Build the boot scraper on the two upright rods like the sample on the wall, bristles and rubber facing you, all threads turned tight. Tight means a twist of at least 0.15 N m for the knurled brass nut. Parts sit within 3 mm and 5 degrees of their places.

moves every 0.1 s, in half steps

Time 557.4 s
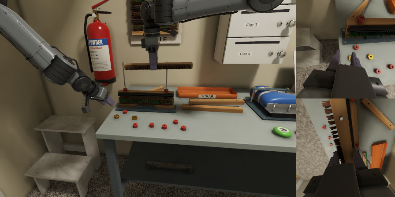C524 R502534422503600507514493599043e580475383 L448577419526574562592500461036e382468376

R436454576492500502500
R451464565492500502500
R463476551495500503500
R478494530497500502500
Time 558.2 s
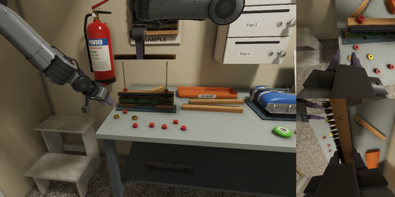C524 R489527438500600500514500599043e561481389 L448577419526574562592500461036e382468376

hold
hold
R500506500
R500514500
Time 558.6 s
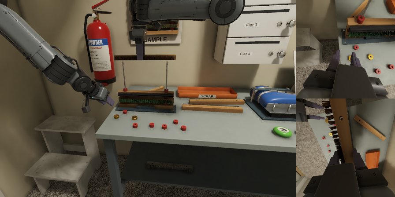C524 R489528438500600500514500599043e561481389 L448577419526574562592500461036e382468376

R499518498
R500516500
R499512503496500505500
R502510503493500507500
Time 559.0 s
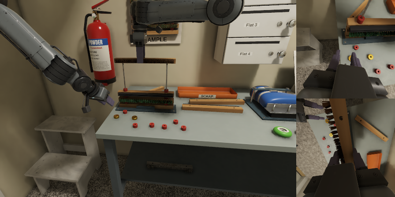C524 R489532438498600498514503599043e558482385 L448577419526574562592500461036e382468376

R501512502
R501514502498500501500
R501514502
R502512503
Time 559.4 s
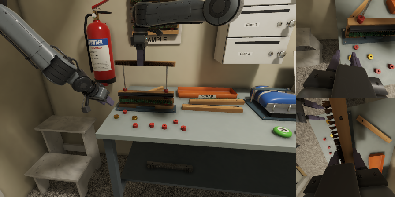C524 R489535438497600496514505599043e554482380 L448577419526574562592500461036e382468376

R502508503
hold
hold
R502500503
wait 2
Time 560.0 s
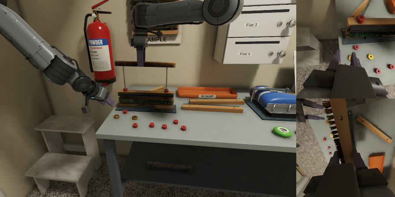C524 R489536438497600496514505599043e554482380 L448577419526574562592500461036e382468376

R501516502505500497500
R500536500507500496500
R500550500505500497500
R497560499503500498500
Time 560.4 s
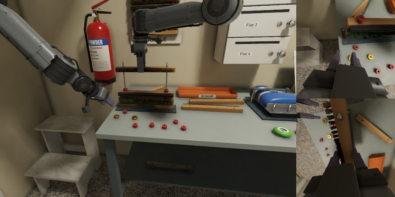C524 R490545438499600500514501599044e553482378 L448577419526574562592500461036e382468376

R498574501
R500582500
R500574500
R500558500e460496485
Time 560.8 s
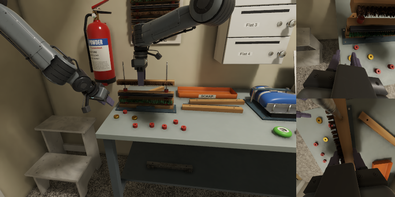C524 R489561438499600500514500599044e543482372 L448577419526574562592500461036e382468376

R500542500
R499528498500500500514
R500512500
hold
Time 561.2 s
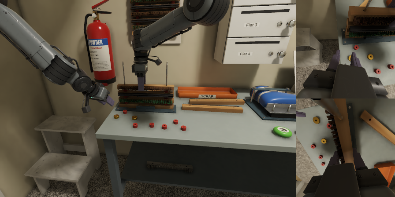C524 R489566438499600500514500599047e538481370 L448577419526574562592500461036e382468376

hold
hold
hold
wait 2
R502480499 L516504488500502500500
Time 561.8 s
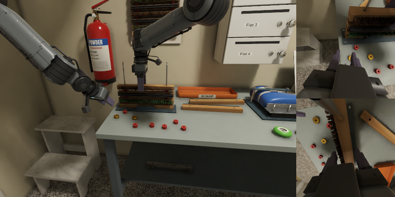C524 R489566438499600500514500599058e538481370 L448577419526574562592500461036e382468376

R502462496502502499478 L536510471498506501500
R508456479507514500500 L564512452498512501500
R511458456511526503500 L581514441498518501500
R518466426518542503500 L592516432497520499500
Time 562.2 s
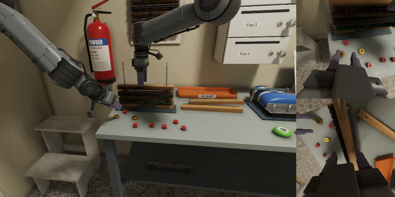C524 R490557433499600505524496597058e547481367 L461580410531575559588500453036e391471373

R527478411524556504500e550478425 L592516432499522498500e560520491
R538494404527562507500e534464398 L577516441502520499500
R544510407529564508500e529454391 L554514453502514499500
R559532424529562513500e542448404 L535510469500510500500
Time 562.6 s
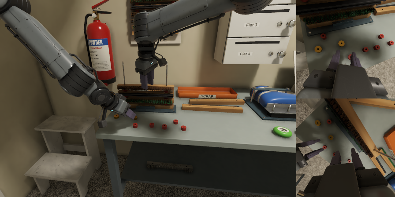C524 R498555413501597525564481574036e556474347 L477583397539574554581500442036e403475371

R571550440528556518500 L522506482500506500500
R573564455528548523500 L514504492500504500500
R574572467529544529500 L507502493
R570574476529540532500
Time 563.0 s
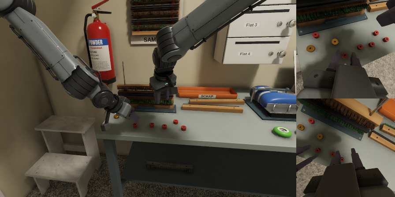C524 R514569403498589545590481540036e566464335 L481584394541575553579500439036e406475370

R567570483529536532500 L500500500
R553556487524528528500
R538540493520520521500
R525528499514512515500
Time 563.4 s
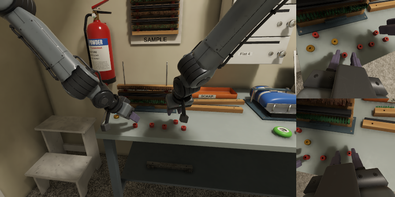C524 R526581400493578562599495517036e567464335 L481584394541575553579500439036e406475370

R516518500511508510500
R511510498506504506500
R503506498502502503500
R503502501
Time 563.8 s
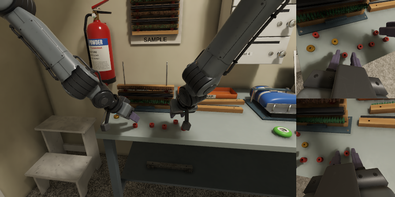C524 R528584399491575566599500513036e565465336 L481584394541575553579500439036e406475370

hold
hold
hold
R498512508 L506512506
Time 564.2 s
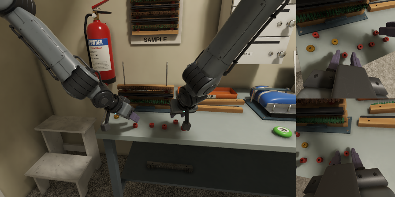C524 R528584399491575566599500512036e565465336 L481585394541575553579500439036e406475370

R496524516 L509524511
R498528520502500499500 L511528514
R498528515 L508530509
R498526508 L505526504
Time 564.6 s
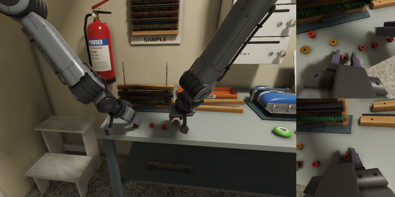C524 R528591403492574567599500512036e561469341 L483591396541575553579500439036e413477372

R499522503 L502520503
R500512500 L501512502
hold
R500500500 L499500498
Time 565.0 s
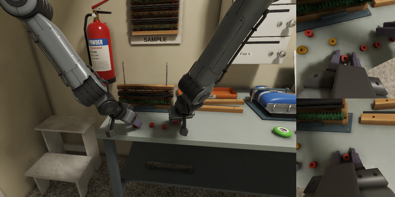C524 R528593403492574567599500512036e559471343 L484593397541574553579500439036e417478373

R500500500500500500476 L497500499500500500476
hold
hold
hold
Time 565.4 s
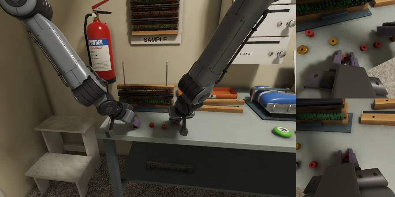C524 R528593403492574567599500512021e559471343 L483593397541574553579500439022e416478373

hold
hold
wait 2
R500480500 L501480502
R499454503 L499458505
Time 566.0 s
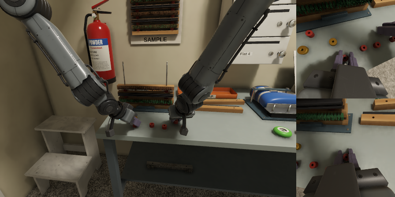C524 R528591403492574567599500512021e560470342 L483591397541574553579500439021e414477372

R495428515 L492436521501498502500
R493406530e555462471 L485420544503496501500
R493392542e558460476 L478410560502492499500e417482518
R492386545 L477408566500492500500
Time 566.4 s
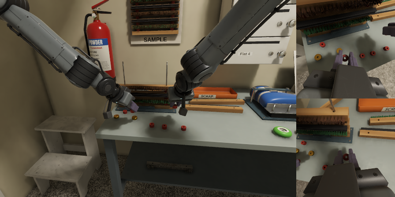C524 R527572409492575566599500513021e572462335 L480575405539575554581500441021e397474374

R491384543 L475406567500490500500
R493384542500500500500 L475404567502490499500
R491388550 L473402563502488499500
R488394561 L474400561502488499500e454480514
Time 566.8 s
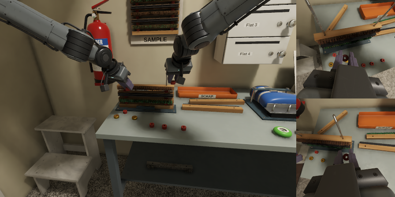C524 R525546419491575566599500513021e580455331 L475553419535575557585500448021e383469377

R485404572 L473404568502486499500
R485414575 L477408573502486499500
R486434565 L480416575500488500500
R490454548 L482428574500488500500
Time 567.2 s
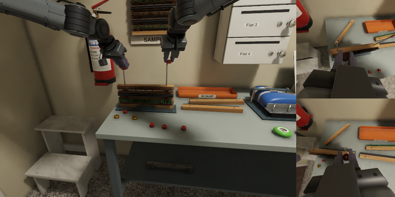C524 R521528433492575566599500513021e578457333 L470533434530575559590500456021e377466380

R494480532 L485446560503490501500
R496500516 L491462543503494501500
R497508507 L495486526500496500500
R499508503 L498506515
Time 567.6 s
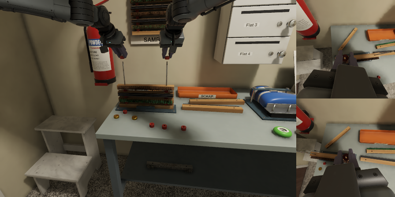C524 R520526438492575566599500513021e576460335 L467525444526574561592500461021e376466382

L499512505
L500508500
hold
hold
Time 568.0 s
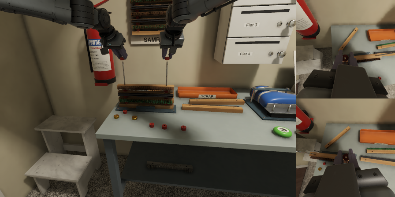C524 R520526438492575566599500513021e576460335 L467526445526574562592500461021e376467383

hold
R500502500 L500504500
R499504503 L499506503
R500506504 L499506503
R499508503 L500506500
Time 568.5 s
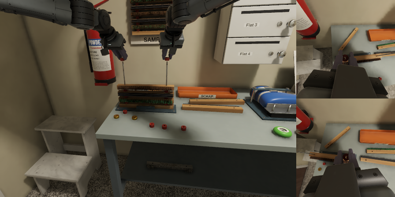C524 R520527439492575566599500513021e576461336 L467527446526574562592500461021e376467383

R500512500 L502512499
R499516498 L500516500
R501516497505500501500 L499516498506500499500
R500514496510500501500 L497514495510500497500
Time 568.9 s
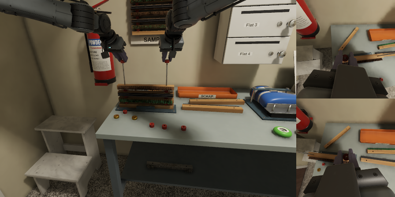C524 R520530439491573567599500513021e576461336 L467530446526573563592500461021e377467383

R501516495507500500500 L499516494507500496500e496498505
R501520497 L498520497
R501528497496500500500 L499528498495500503500
R500536500492500498500 L500536500490500503500
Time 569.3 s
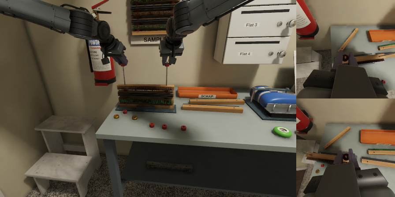C524 R520534439491572569599500512021e576461337 L467535445527571565592500461021e377467384

R500544500492500498500e495516519 L500544500492500502500
R498550501 L500550500495500503500
R501560502 L500562500
R500570500498500501500 L500568500
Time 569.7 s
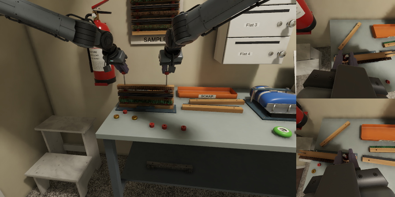C524 R520546439492574567599500512021e574465340 L467546445526575562592500461021e380469386

R500564500 L500562500
R500550500 L500550500
R500536500 L500536500
R500524500500500500515 L500524500500500500515
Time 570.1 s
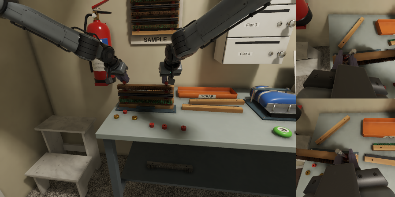C524 R520558439492574566599500512021e571468344 L467558446526574562592500461021e383472386

R500512500 L500512500
hold
hold
hold
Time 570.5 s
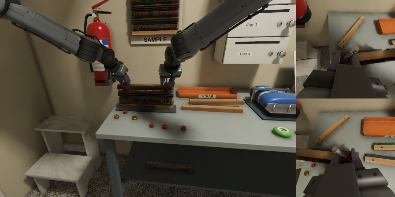C524 R520559439492574566599500512036e570469344 L467559446526574562592500461036e384472386

hold
hold
L500500500
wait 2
R503490482 L493492485e490494499
R508480463499498498521 L487482468e480488491
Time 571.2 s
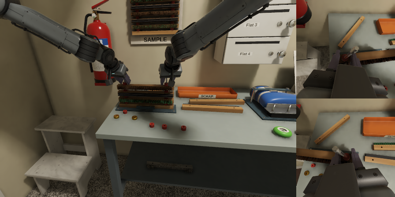C524 R521558438492574566599500512036e571468343 L467558445526574562592500461036e383472386

R523478449495490499500 L479474447502500499500
R545480447491480496500 L478470436503502498500
R575492461483466492500 L482482429510504494500
R595506479476454487500 L487504426516504492500
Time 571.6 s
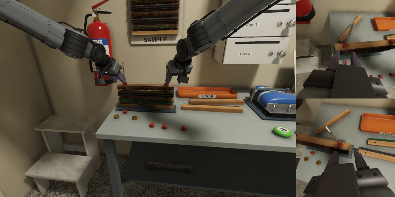C524 R530555427485580559596498527056e587458341 L462553431528572564592500460036e378467380

R612512488472446482500 L497526429519500493500
R619516488471442476500 L506540440519496493500
R624520492471444468500 L512536458516496492500
R622522501475446466500 L511524477513498494500
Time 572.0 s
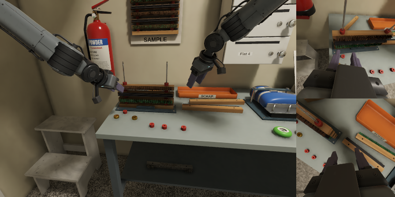C524 R555558424482593533576492565057e609446356 L463560418531560573592500461036e386468371

R618520510474442469500 L505514492508500498500
R620514516473438472500
R613508520477440477500 L499500503
R602508517479446480500
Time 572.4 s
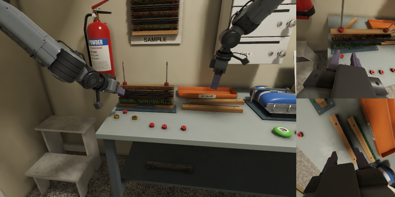C524 R581561427493599510538494592057e615443369 L463562417532557575592500461036e389470370

R576514513483460484500
R546520507489474490500
R521522504495486496500
R508520502499496498500
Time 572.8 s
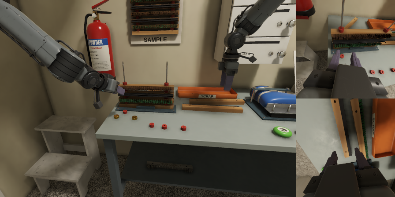C524 R592565429500600500516500599057e615445376 L463562417532558575592500461036e389470370

R503514501
R498508501
R498504501
hold
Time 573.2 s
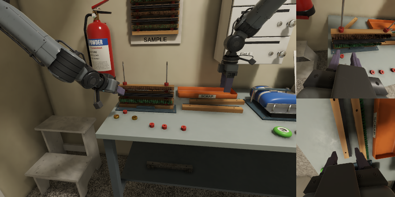C524 R593567429500600500516500599057e614446376 L463562417532558575592500461036e389470370

hold
R489512502
R476528503
R459544506
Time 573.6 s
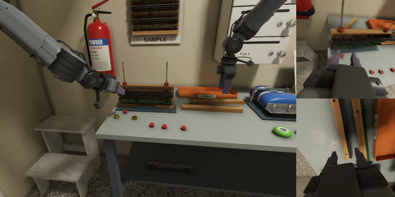C524 R590570429500600500516500599057e612449376 L463562417532558575592500461036e389470370

R449558508
R441568508
R444572508
R462566507
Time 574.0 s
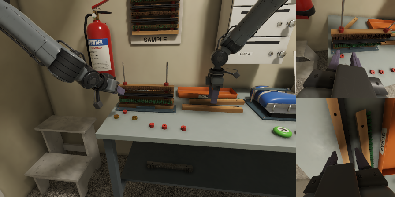C524 R578584431500600500517500599057e601461380 L463562417532558575592500461036e389470370

R480556503
R496542500
R500530500
R501516502
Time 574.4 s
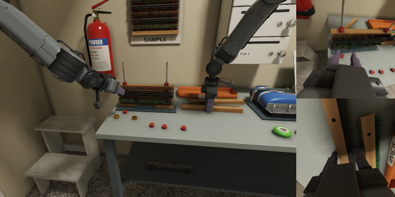C524 R576594431500600500517500599057e594467384 L463562417532558575592500461036e389469370

hold
hold
R499500498500500500472
R499500498
hold
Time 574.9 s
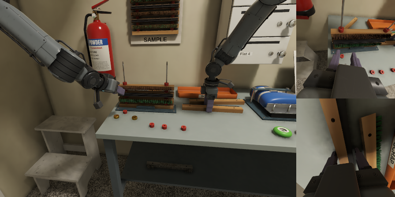C524 R576595431500600500516500599057e594467384 L463562417532558575592500461036e389470370

hold
hold
hold
hold
hold
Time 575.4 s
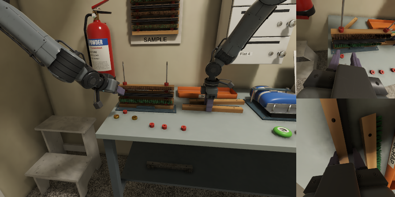C524 R576595431500600500516500599043e594467384 L463562417532558575592500461036e389470370

R500478500
R499454498500506500500
R492434491503524501500
R479424480507542500500
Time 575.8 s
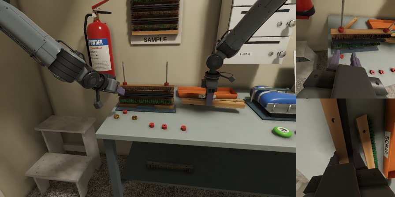C524 R574584430500600502529498596043e599463379 L463562417532557575592500461036e389470370

R469430468511560498500
R464442464512574500500
R460446466512578500500
R459444467510578497500
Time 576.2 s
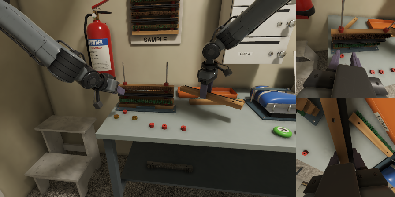C524 R566570422504599509575491566043e602457363 L463562417532558575592500461036e389470370

R455440469509580495500
R450438472508580498500
R446432477504580500500
R442426482503580501500
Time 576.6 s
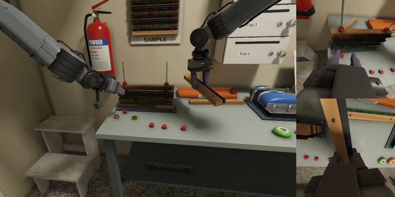C524 R555556416512599508599487510043e595457349 L463562417532558575592500461036e389470370

R434420488503580505500
R428416497504578507500
R421414506505578509500
R416416516505578509500
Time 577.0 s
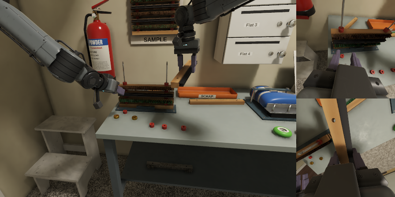C524 R539537416510599505587494450043e585460341 L463562417532558575592500461036e389470370

R414428524505578509500
R409440532503580510500e483546571
R405456539502580508500e455556572
R399470545501578509500e436560576
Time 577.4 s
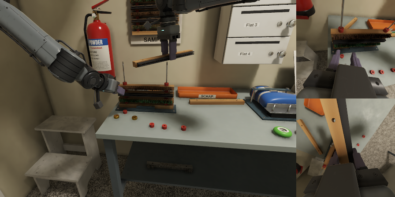C524 R518525424506600503543500410043e582469357 L463562417532558575592500461036e389469370

R401484553501576509500e425554576
R408494556498574508500e420544568
R424502549498560508500e430530554
R443506537500542507500e449520536
